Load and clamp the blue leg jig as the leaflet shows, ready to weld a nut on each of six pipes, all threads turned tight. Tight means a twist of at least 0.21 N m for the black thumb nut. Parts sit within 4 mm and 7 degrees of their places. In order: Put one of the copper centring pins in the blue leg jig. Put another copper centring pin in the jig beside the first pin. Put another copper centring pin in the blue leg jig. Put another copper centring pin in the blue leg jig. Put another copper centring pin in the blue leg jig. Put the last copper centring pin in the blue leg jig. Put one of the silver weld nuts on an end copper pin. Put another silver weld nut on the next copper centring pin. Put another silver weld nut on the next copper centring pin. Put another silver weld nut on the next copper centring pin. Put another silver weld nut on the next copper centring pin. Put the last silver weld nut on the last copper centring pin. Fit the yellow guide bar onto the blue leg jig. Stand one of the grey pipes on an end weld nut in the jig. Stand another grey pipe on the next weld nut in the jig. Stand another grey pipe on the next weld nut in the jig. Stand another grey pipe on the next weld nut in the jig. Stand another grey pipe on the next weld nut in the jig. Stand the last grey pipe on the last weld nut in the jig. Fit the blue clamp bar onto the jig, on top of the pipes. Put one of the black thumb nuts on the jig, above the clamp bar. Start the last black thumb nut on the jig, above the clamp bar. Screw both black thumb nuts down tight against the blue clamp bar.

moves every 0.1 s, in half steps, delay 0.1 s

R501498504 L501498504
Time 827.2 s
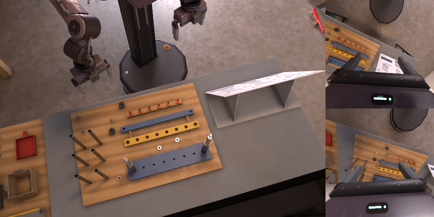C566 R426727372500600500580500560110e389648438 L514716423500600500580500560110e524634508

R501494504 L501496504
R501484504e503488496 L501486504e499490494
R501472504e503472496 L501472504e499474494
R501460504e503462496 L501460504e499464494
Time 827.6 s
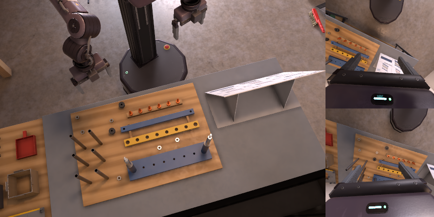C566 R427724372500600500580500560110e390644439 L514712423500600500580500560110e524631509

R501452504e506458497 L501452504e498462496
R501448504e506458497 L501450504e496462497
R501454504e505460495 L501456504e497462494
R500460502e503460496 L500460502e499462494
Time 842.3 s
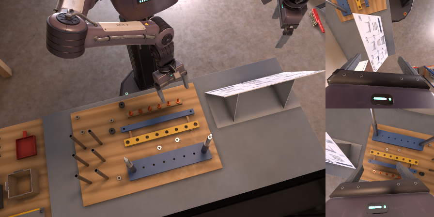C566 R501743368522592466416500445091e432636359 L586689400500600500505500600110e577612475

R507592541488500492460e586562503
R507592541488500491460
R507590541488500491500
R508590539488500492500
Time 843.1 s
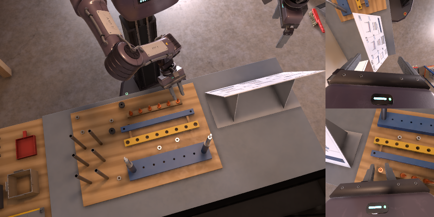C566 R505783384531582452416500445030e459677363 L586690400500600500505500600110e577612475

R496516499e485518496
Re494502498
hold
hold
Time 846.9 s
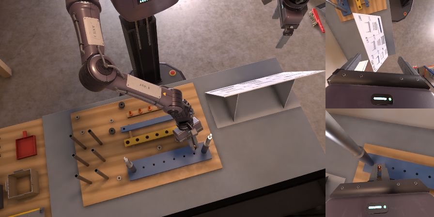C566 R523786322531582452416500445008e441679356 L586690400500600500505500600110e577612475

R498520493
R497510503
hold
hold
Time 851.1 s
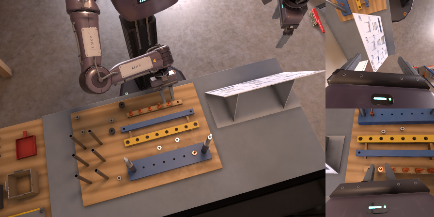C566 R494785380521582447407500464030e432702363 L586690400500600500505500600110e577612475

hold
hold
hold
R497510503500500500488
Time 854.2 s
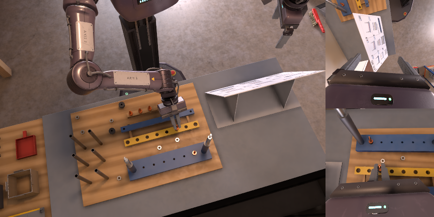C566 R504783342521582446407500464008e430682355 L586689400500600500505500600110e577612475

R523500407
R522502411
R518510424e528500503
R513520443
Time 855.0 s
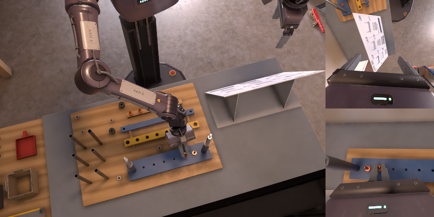C566 R511788318521582446407500464008e436683356 L586690400500600500505500600110e577612475

hold
R498500501
hold
hold
hold
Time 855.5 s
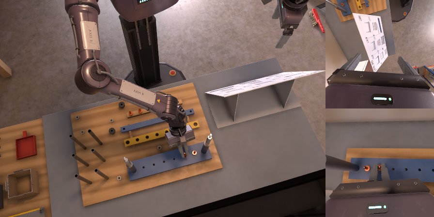C566 R511789318521582446407500464008e436683356 L586690400500600500505500600110e577612475

R497500503
R497504503
R497508503
R498508501
R498508501
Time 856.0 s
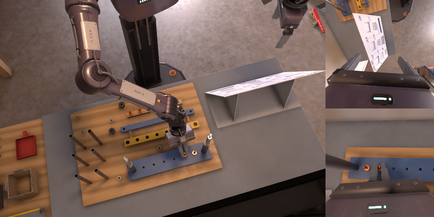C566 R511790318521582446407500464008e436684356 L586690400500600500505500600110e577612475

R498508501
R498508501
R498506501
R498506501
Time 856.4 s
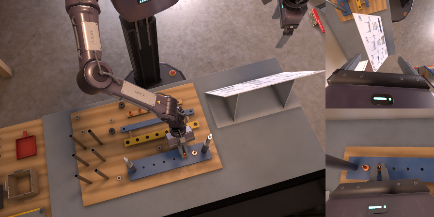C566 R511792318521582446407500464008e437685357 L586690400500600500505500600110e577612475

R498504501500500500510
hold
hold
hold
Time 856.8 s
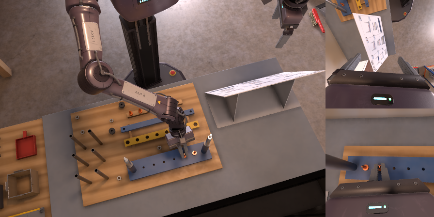C566 R511793318521582446407500464008e437686357 L586689400500600500505500600110e577612475

hold
hold
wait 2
R498484501
R497470505500500500512
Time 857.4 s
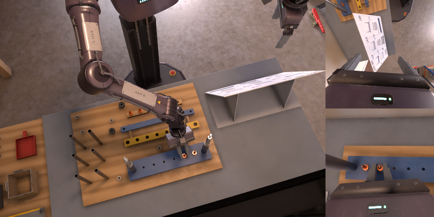C566 R511793318521582446407500464018e437686357 L586690400500600500505500600110e577612475

R484462529
R472462559
R460470578
R454484593e468494496
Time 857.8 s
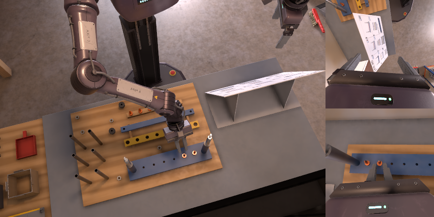C566 R507785327521582447407500464022e429681355 L586690400500600500505500600110e577612475

R453490597e475502500
R453492597e480504499
R451492597e481514503
R453492599
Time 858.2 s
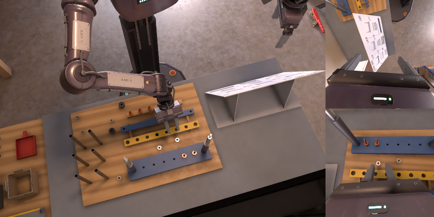C566 R497783349521582447407500463030e423682355 L586689400500600500505500600110e577612475

R453490597
R453492597
R455500589
R463508577
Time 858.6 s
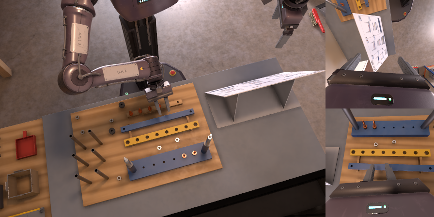C566 R488781367521582447407500463030e420689357 L586690400500600500505500600110e577612475

R478520544
R492526514
R498518501
hold
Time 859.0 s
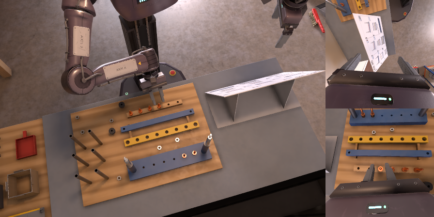C566 R483785378521582446407500464030e421695359 L586689400500600500505500600110e577612475

L497498503
hold
R498500501500500500488
R499510502
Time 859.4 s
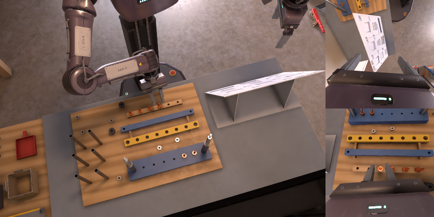C566 R482785378521582447407500464030e421695359 L586690400500600500505500600110e577612475

R499522502
R498532501
R498532501
R498522501
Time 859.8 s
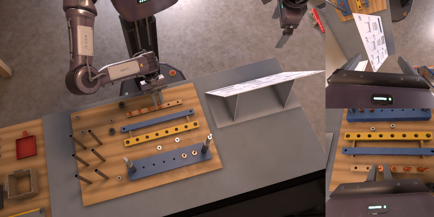C566 R482791378521582446407500464018e427693358 L586690400500600500505500600110e577612475

R498510501
hold
R498500501
R499500502500500500482
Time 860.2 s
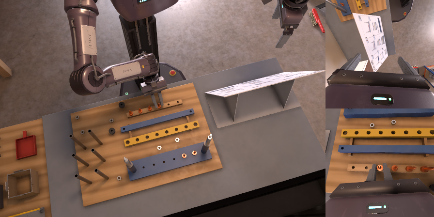C566 R482794378521582446407500464018e429693358 L586689400500600500505500600110e577612475

hold
hold
hold
hold
hold
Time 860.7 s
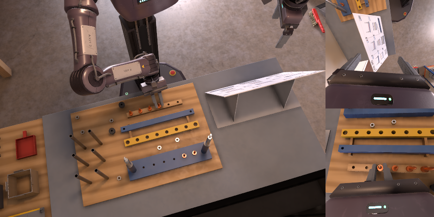C566 R483794378521582446407500464018e429693358 L586690400500600500505500600110e577612475

hold
hold
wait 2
R498486501
R498472499
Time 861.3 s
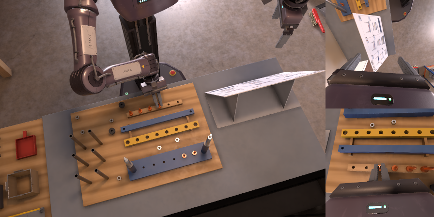C566 R483793378521582446407500464008e428693358 L586690400500600500505500600110e577612475

R501452490e472494497
R505438474e465486493
R513456443e478456484
R520482418
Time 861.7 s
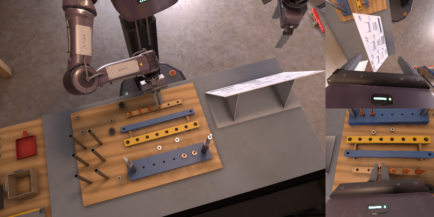C566 R484783374521582447407500463008e421689357 L586689400500600500505500600110e577612475

R527494406
R526500405
R523500407
R523498407
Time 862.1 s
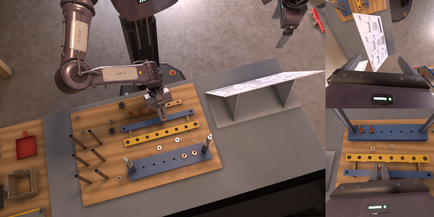C566 R490782352520582446407499464008e421678354 L586690400500600500505500600110e578612475

R525500407e510478494
R525500407e519482497
R526500405
R525502409
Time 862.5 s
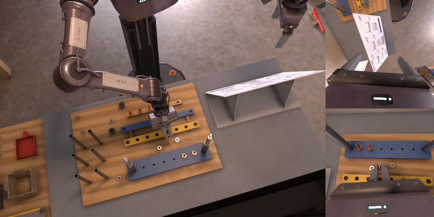C566 R495783331520582447407500464008e425674353 L586689400500600500505500600110e577612475

R520510425e510522503
R513520445e509530505
R505522472e511526505
R502516494e507518504
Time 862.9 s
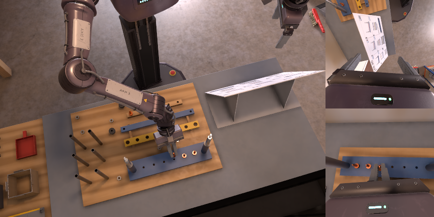C566 R499786316520582447407500464008e426678354 L586690400500600500505500600110e577612476

R497510503e508510502
R497504503
hold
hold
